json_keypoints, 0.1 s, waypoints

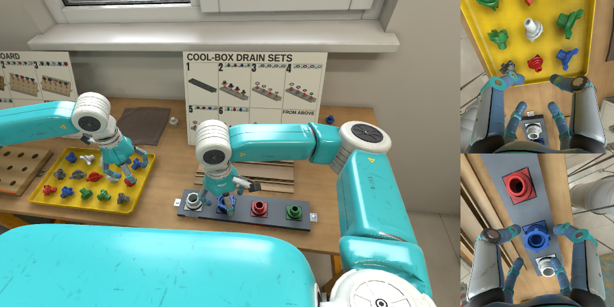R 334 -60 69, 0 -1 -100, -39 92 -1, 70, tips 0 -42 123, 42 0 123, 0 42 123, -43 0 123. L 401 215 86, -1 0 -100, 86 52 0, 56, tips 0 35 123, 35 0 123, 0 -35 123, -35 0 123. Base. Camera 33 -142 630, 62 11 -78, 8 -99 -8
{"right": {"points": [334.1, -58.6, 188.5, 351.4, -101.1, 68.9, 316.2, -18.1, 68.2], "thumb": [0.0, -41.8, 123.2], "index": [41.6, 0.0, 123.4], "middle": [0.0, 41.8, 123.3], "ring": [-43.1, 0.0, 123.0]}, "left": {"points": [401.9, 214.9, 205.9, 433.8, 234.9, 85.7, 368.3, 195.5, 86.1], "thumb": [0.0, 35.0, 122.7], "index": [34.6, 0.0, 122.6], "middle": [0.0, -34.9, 122.9], "ring": [-35.3, 0.0, 122.6]}, "base": [0.0, 0.0, 0.000]}

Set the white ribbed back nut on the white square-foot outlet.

{"right": {"points": [327.8, -119.0, 198.5, 364.6, -146.6, 79.0, 292.3, -93.7, 78.1], "thumb": [0.0, -42.5, 123.3], "index": [42.3, 0.0, 123.4], "middle": [0.0, 41.4, 123.5], "ring": [-43.0, 0.0, 123.1]}, "left": {"points": [402.7, 214.1, 205.1, 433.3, 235.1, 84.9, 368.5, 196.1, 85.4], "thumb": [0.0, 34.1, 122.7], "index": [34.7, 0.0, 122.6], "middle": [0.0, -35.0, 122.9], "ring": [-35.5, 0.0, 122.6]}, "base": [0.1, 0.0, -0.001]}
